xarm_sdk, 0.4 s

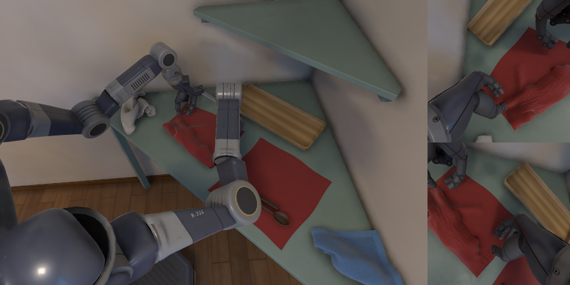R 566 -36 47, -45 0 -89, 87 21 -44, 19, tips 15 29 124, 24 64 125, 6 64 125, -10 41 66, -21 39 59. L 573 158 47, -45 1 -89, -87 21 44, 19, tips 15 -29 124, 24 -64 126, 7 -64 126, -10 -41 65, -22 -39 59. Base. Camera 158 -403 776, 42 42 -81, 66 -75 -5
right.set_servo_cartesian([565.5, -36.0, 47.2, -153.7, -5.5, 100.6])
right.set_gripper_position(173)
right.move_thumb(15.2, 29.5, 124.1)
right.move_index(23.9, 63.8, 125.1)
right.move_middle(6.2, 64.1, 125.1)
right.move_ring(-9.9, 40.7, 65.5)
right.move_little(-21.0, 39.4, 59.3)
left.set_servo_cartesian([572.9, 157.5, 47.1, 153.7, -5.2, -101.3])
left.set_gripper_position(171)
left.move_thumb(15.2, -29.5, 124.3)
left.move_index(23.5, -63.7, 125.6)
left.move_middle(6.5, -63.9, 125.6)
left.move_ring(-9.6, -40.9, 65.4)
left.move_little(-21.6, -38.8, 59.1)
base.move(0.0, 0.0, 0.0)

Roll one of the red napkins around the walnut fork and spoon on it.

right.set_servo_cartesian([592.4, -36.5, 53.1, -164.4, -3.3, 101.4])
right.set_gripper_position(351)
right.move_thumb(15.3, 19.1, 124.0)
right.move_index(23.9, 74.0, 125.1)
right.move_middle(6.2, 74.3, 125.1)
right.move_ring(-9.9, 39.9, 65.7)
right.move_little(-20.6, 39.5, 59.4)
left.set_servo_cartesian([597.5, 157.4, 53.2, 164.9, -3.2, -102.1])
left.set_gripper_position(352)
left.move_thumb(15.3, -19.1, 124.3)
left.move_index(23.5, -74.2, 125.6)
left.move_middle(6.5, -74.3, 125.6)
left.move_ring(-9.7, -40.2, 65.5)
left.move_little(-21.1, -38.9, 58.4)
base.move(0.1, -0.1, 0.0)
